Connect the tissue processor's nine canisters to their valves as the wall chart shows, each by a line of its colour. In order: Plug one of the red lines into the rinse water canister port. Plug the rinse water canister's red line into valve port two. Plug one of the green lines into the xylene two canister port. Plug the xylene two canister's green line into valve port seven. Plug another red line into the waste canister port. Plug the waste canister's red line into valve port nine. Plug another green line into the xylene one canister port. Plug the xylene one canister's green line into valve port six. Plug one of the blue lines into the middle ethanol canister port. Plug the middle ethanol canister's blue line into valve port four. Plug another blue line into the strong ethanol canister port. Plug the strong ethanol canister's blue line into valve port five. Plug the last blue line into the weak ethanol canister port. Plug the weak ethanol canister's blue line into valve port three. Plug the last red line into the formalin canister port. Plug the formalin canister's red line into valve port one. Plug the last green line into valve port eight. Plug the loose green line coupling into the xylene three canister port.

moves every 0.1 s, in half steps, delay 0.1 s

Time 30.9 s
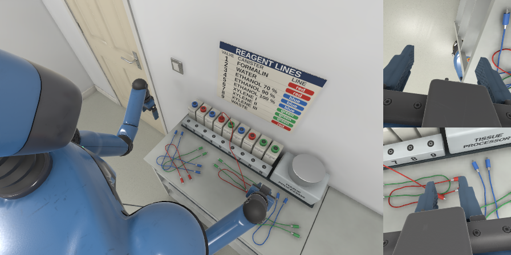C555 R567717313542573553578500438034e474699249 L424729435500600500578500437094e408690360

R501500497498500501500
hold
hold
B500504500
B500513500
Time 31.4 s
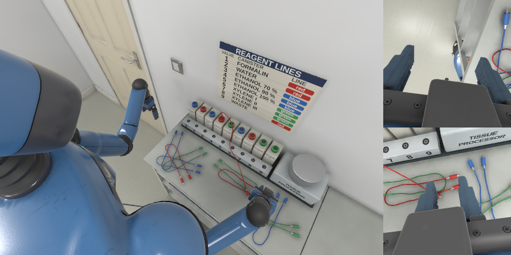C555 R567717312542574552578500437034e474699249 L424729436500600500578500437094e407690360

B500526500
B500537500
B500544500
B500545500
B500540500
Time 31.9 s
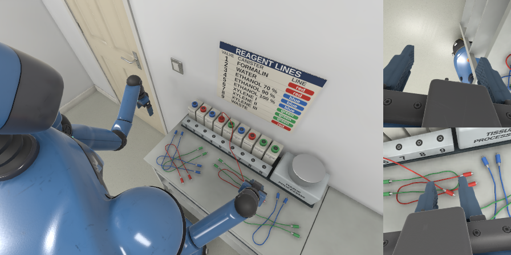C555 R554717323542574552578500437034e459699261 L410729446500600500578500437094e392690372

B500530500
B500517500
hold
hold
hold
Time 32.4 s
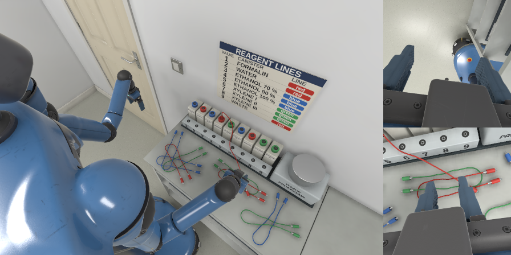C555 R544716331542574552578499437034e452699267 L400729454500600500578499437094e385690378

hold
hold
hold
hold
hold
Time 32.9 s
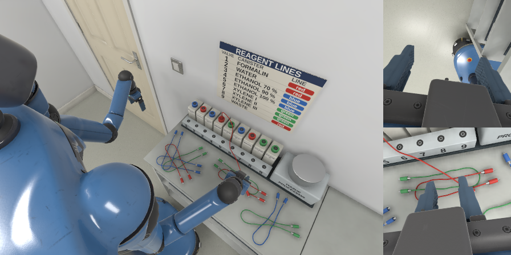C555 R545717330542574552578500437034e453699267 L402729454500600500578500437094e386690378

hold
hold
R501510497487494500503
R502522495472488499505
R506536494455482499500
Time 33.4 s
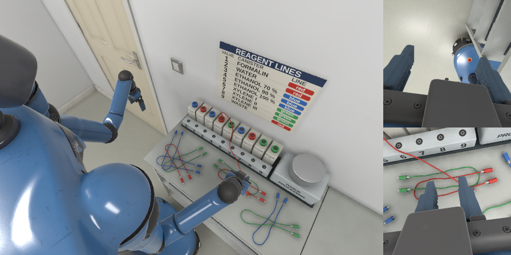C555 R546718330540578548580496440034e455700268 L402729453500600500578500437094e385690378

R509548490441474502509
R512556487434470507500
R512556487433466509504
R512556487435464515500
R510556486435464519504
